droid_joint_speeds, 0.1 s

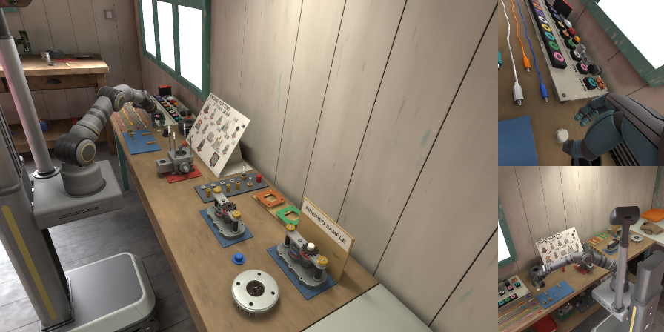R joints -44 56 13 57 -37 37 43, 487 474 49, 0 0 -100, 88 48 0, 33, tips 13 17 105, 20 62 105, 5 62 105. Torso joints 461. Base. Camera 70 -1084 726, 49 71 -51, 85 -53 8

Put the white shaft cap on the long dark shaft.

[-0.05, 0.18, -0.07, -0.05, -0.04, -0.13, 0.09, 0.59, 0.000, 0.000, 0.000, 0.000, 0.000, 0.000, 0.000, 0.000, 0.000, 0.000, 0.000, 0.000, 0.00]
